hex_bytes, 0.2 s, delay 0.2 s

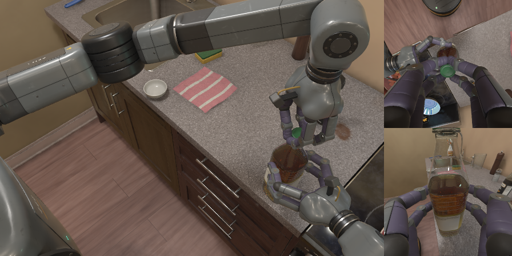R 215 709 421, -41 24 88, 91 0 42, 65, tips 22 -42 175, 22 42 175, -22 43 175, -22 -42 176. L 214 572 422, 0 100 0, -30 0 96, 0, tips 23 5 175, 22 -8 175, -22 -13 175, -22 13 174. Camera 850, -3 79 61, 100 3 0

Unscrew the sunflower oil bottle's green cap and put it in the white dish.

800800800800800800AA38008008008008008008008008008008008007FD8017F47FF7FD59AFFF800800800800800800800800800800800800
